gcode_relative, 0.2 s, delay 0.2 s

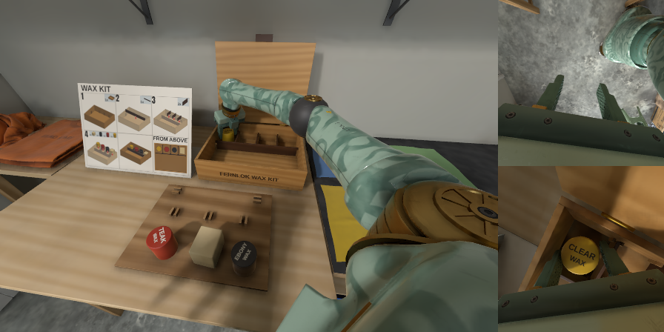R 721 -479 60, 35 -10 -93, -26 -97 0, 59. L 378 240 238, -1 0 -100, -94 -34 1, 54. Base. Head -46 40. Camera 190 -61 440, 53 -55 -64, -72 -70 0

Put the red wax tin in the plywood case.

T1 G91 G1 X-0.7 Y-0.1 Z12.2
